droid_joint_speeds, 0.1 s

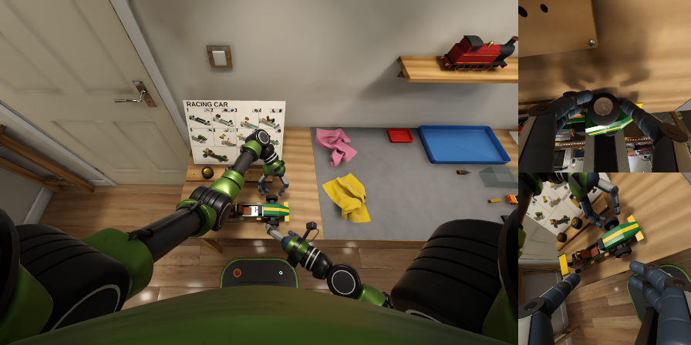R joints -41 -59 140 68 -13 88, 242 -69 990, 55 34 -76, -23 -81 -53, 69, tips 0 -44 145, 12 43 146, -12 42 146. L joints -23 29 50 52 -98 112, 443 -60 848, -55 2 -83, -19 -98 10, 49, tips 0 33 145, 12 -25 145, -12 -41 147. Torso joints 697. Base. Head 0 62. Camera 97 -2 1684, 47 0 -88, 0 -100 0

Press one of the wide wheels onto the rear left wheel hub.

[-0.05, 0.00, 0.00, -0.08, 0.04, 0.09, 0.45, 0.000, 0.000, 0.000, 0.000, 0.000, 0.000, 0.000, 0.000, 0.000, 0.22, -0.59, 1.36, -0.45, -0.12, -0.15, 0.48, 0.000, 0.000, 0.000, 0.000, 0.000, 0.000, 0.000, 0.027, -0.001, 0.000, 0.000, 0.000, 0.00, 0.00, 0.00]
